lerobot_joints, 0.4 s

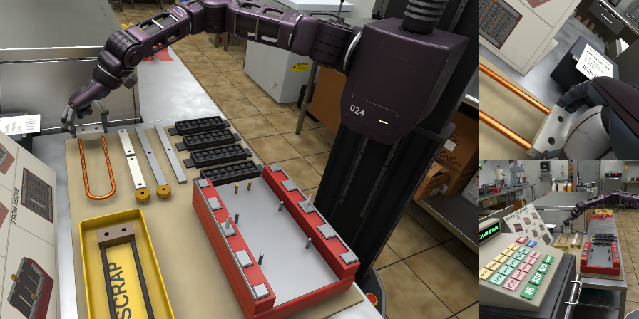R joints 103 72 -117 81 78 -41 38, 550 -455 52, 5 9 -99, 94 -34 2, 51, tips 12 8 105, 19 72 106, 5 72 105, -8 35 48, -18 35 43. Torso joints 578. Base. Camera 797 207 484, -62 -51 -60, -70 71 11
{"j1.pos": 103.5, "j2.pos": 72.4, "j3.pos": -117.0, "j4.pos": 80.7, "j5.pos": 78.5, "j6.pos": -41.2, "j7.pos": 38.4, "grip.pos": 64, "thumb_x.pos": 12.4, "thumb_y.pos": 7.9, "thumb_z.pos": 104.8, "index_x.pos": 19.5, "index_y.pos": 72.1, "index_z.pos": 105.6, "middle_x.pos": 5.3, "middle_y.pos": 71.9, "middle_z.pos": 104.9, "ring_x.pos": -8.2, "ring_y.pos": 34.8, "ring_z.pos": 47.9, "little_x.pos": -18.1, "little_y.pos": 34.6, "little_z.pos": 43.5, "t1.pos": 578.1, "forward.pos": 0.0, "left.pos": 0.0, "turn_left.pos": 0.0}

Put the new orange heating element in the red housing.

{"j1.pos": 109.8, "j2.pos": 75.8, "j3.pos": -114.6, "j4.pos": 97.7, "j5.pos": 69.5, "j6.pos": -52.7, "j7.pos": 52.6, "grip.pos": 46, "thumb_x.pos": 16.5, "thumb_y.pos": 52.7, "thumb_z.pos": 89.6, "index_x.pos": 17.9, "index_y.pos": 48.3, "index_z.pos": 101.6, "middle_x.pos": 4.7, "middle_y.pos": 48.3, "middle_z.pos": 98.3, "ring_x.pos": -8.2, "ring_y.pos": 35.4, "ring_z.pos": 47.2, "little_x.pos": -18.1, "little_y.pos": 35.6, "little_z.pos": 42.5, "t1.pos": 578.0, "forward.pos": 0.1, "left.pos": 0.0, "turn_left.pos": 0.0}
